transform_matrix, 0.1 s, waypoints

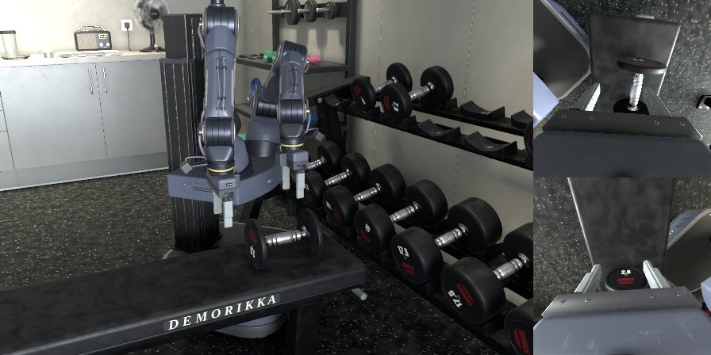R 212 -494 612, -3 4 -100, -70 71 5, 76. L 332 -288 629, 2 -1 -100, 71 -70 2, 79. Camera 763 -1534 1096, -36 88 -31, 93 37 -2
right matrix: -0.714 -0.700 -0.033 0.212 -0.700 0.713 0.042 -0.494 -0.006 0.053 -0.999 0.612; gripper: 0.076
left matrix: 0.705 0.709 0.016 0.332 0.710 -0.705 -0.013 -0.288 0.002 0.021 -1.000 0.629; gripper: 0.079

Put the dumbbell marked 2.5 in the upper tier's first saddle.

right matrix: -0.714 -0.699 -0.031 0.150 -0.700 0.713 0.038 -0.551 -0.005 0.049 -0.999 0.615; gripper: 0.079
left matrix: 0.713 0.701 -0.001 0.329 0.701 -0.713 -0.001 -0.365 -0.001 0.000 -1.000 0.597
